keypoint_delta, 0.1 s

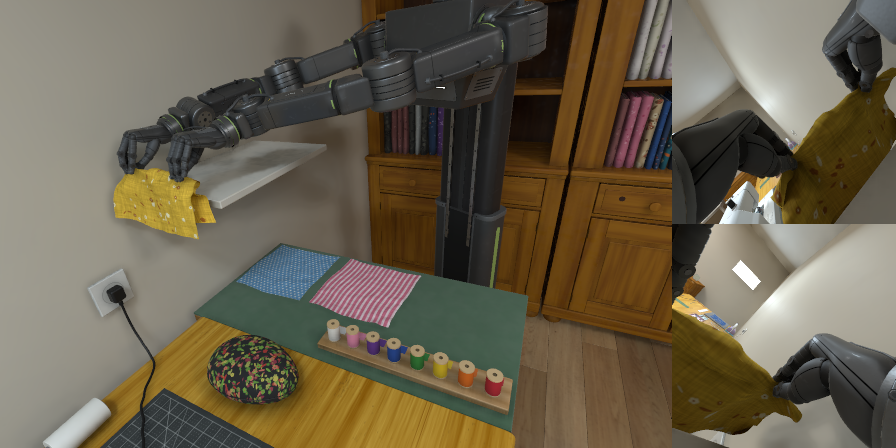R -460 210 752, -39 79 -47, -50 -61 -61, 0, tips 9 32 105, 17 41 105, 2 43 107, -10 38 103, -24 40 92. L -335 210 685, -46 79 -40, 60 61 52, 0, tips 13 -34 105, 15 -44 106, 3 -38 106, -10 -38 103, -23 -40 92. Base. Camera 673, -4 45 89, 100 9 0

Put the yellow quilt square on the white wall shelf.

R503517507502501500501501500t506522491i500489496m501491495r500500500l500500500 L503517506502500500502501500t502479491i502515494m501506497r500500500l499499499 B500500500
